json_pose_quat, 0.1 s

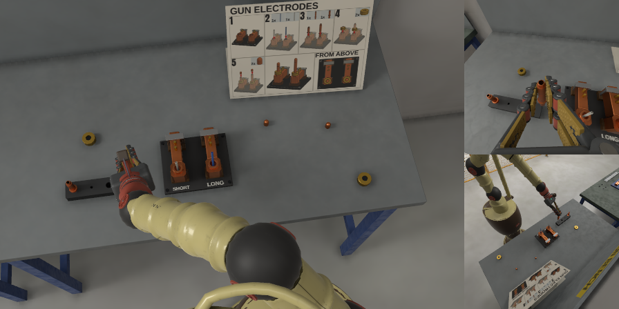R 616 198 206, 76 -6 -65, -8 -100 0, 15. Camera 38 174 1428, 35 -17 -92, -44 -90 0
{"arm": {"position": [0.616, 0.198, 0.206], "rotation": [0.015, 0.908, -0.035, 0.418], "gripper": 0.015}}

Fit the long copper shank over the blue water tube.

{"arm": {"position": [0.603, 0.150, 0.232], "rotation": [0.020, 0.907, -0.047, 0.417], "gripper": 0.008}}
